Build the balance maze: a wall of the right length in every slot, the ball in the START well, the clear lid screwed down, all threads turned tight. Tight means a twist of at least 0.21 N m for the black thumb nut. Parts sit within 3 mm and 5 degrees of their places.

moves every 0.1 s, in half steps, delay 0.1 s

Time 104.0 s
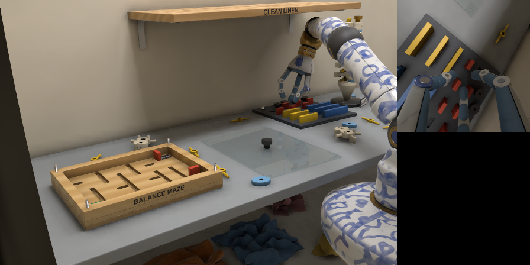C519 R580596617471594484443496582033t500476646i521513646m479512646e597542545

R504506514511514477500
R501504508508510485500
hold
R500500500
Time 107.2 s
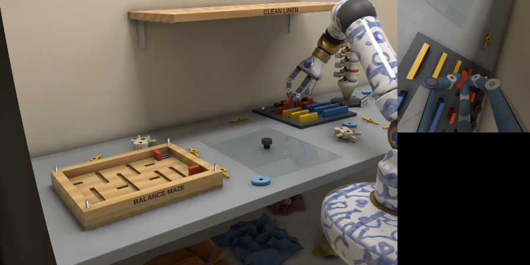C519 R576592601445583503459471587005t500485646i506506643m494506644e598513518

R433490385518502482500
R425490388511502477500
R421492390505502475500
R418494397499500476500
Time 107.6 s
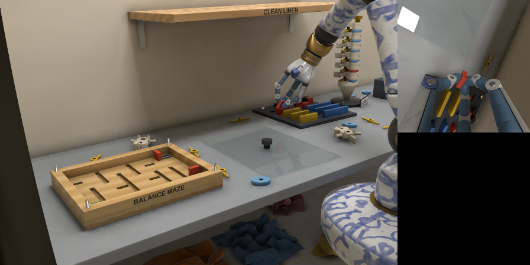C519 R561590576457589515457465583005t500486646i506506643m494506644e604501491

R414494399497500476500
R412496399496500478500
R412496399494500481500
R411496403492500483500
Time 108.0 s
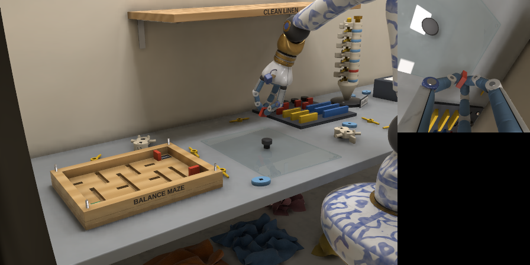C519 R540589551474596514451475583005t500486646i506506643m494506644e605500484

R409496404492500485500
R411498403493498489500
R411498403493498491500
R411498403e445514478
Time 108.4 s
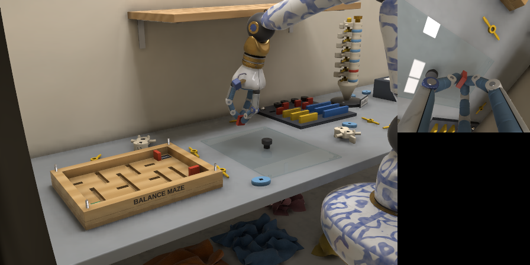C519 R523588532483598510448482584005t500486646i506506643m494506644e596502481

R411498403496500496500e447516474
R411496403i487489490
R411498405
R411502403500498504500
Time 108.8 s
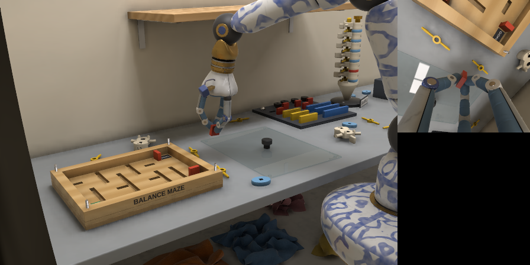C519 R503588511486599508448486584005t500486646i506506643m494506644e583506475

R413504405501498506500
R417508409503498508500
R424514418503498510500
R436516429503500510500
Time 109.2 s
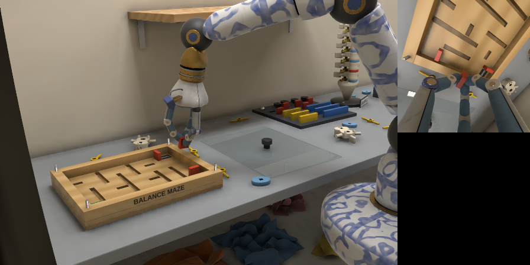C519 R482589488482598510448482583005t500486646i506506643m494506644e572512469

R447516444501500510500
R457514457501498508500
R470512469501500506500
R486506485500500504500
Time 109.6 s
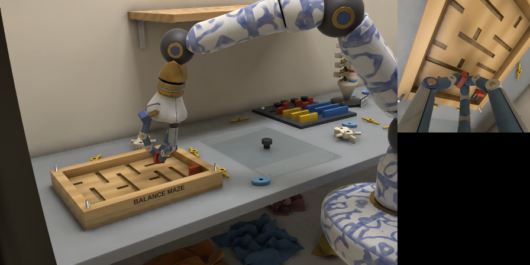C519 R473592479478597511448479583005t500486646i506506643m494506644e566517464

hold
hold
hold
R498512500502500502500
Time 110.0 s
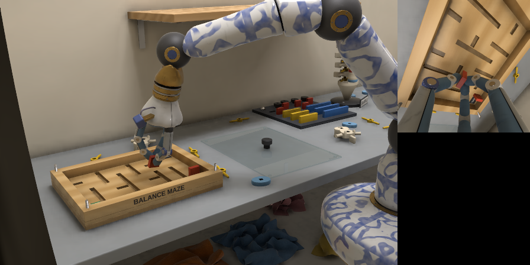C519 R472593478476597511449478583005t500486646i506506643m494506644e567517464

R496524498504500502500
R498528498
R500524502
R502518502
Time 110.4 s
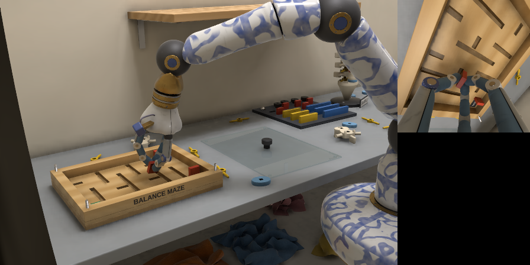C519 R471598478476596513449476582005t500486646i506506643m494506644e565518463

R500512500
R504506498
R508502495
R508500497
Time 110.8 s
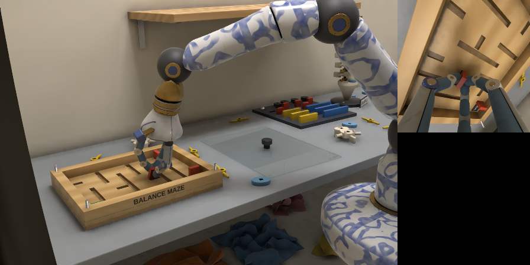C519 R472600477476596513449476582005t500486646i506506643m494506644e566518463

R504502502498502496500
R498504504492500485500
R491506505485500474500
R485510508480500466500
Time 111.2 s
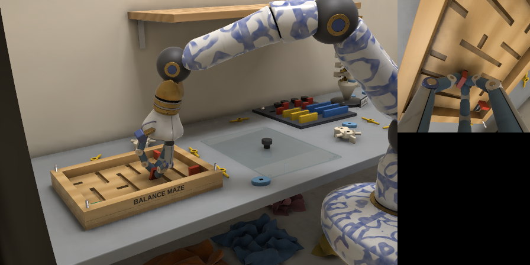C519 R472601478483598510448483583005t500486646i506506643m494507644e560522465

R485510508478500464500
R491508505485500477500
R498504502
hold
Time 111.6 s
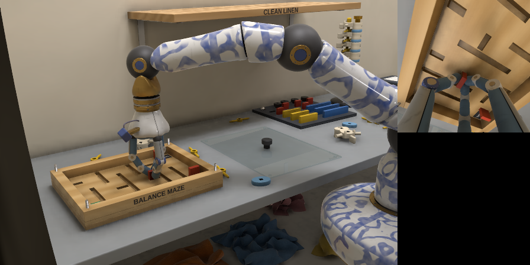C519 R470602479502600498446503584005t500486646i505506643m494506644e550534471

hold
R500498500t500513494i490492493m510492493
Rt500504498i496497498m504497498
Rt500499500i501500500m499500500
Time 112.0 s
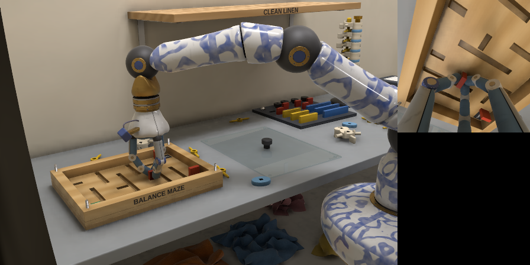C519 R470602478502600498446503584005t500485646i506506643m494506644e550534471

Rt500499500i501501500m499501500
Rt500499500i502501500m498501500
Rt500498500i502501500
R500498500i502501500m498501500
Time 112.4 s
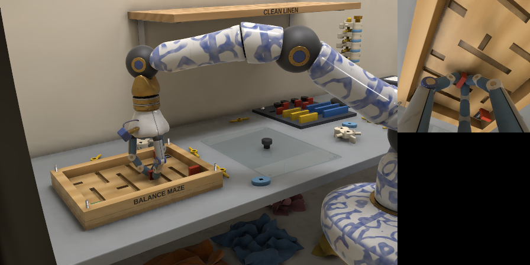C519 R470602479502600498446503584010t500483647i507508644m492508644e550534471

R500492500t500498499
R500476502i504501501m496501501
R502460504t500499500i506501502m494502502
R514452515t500499501i507502502m493502502
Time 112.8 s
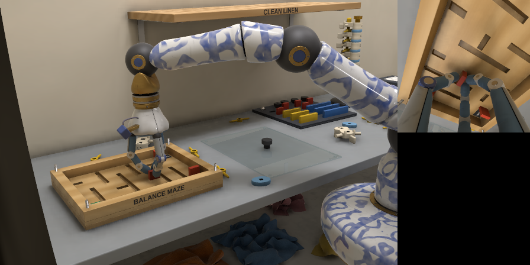C519 R470599479502600498446503584014t500481646i510509644m490509645e550533472

R529452529i506501502
R552464552502500502500t500499500i504501501m496501501
R573476572505502506500e569426506
R584486583505502506500
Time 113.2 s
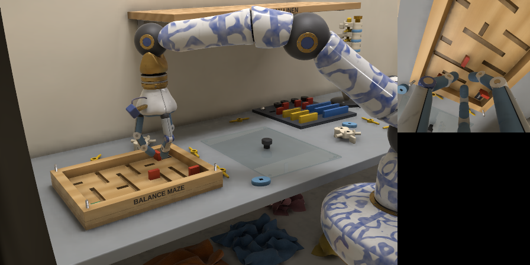C519 R479590487501600499447501584023t500480647i517510646m484510646e561521474

R588494587505500506500
R591500590505500506500
R591500590507502505500
R589502591507502505500
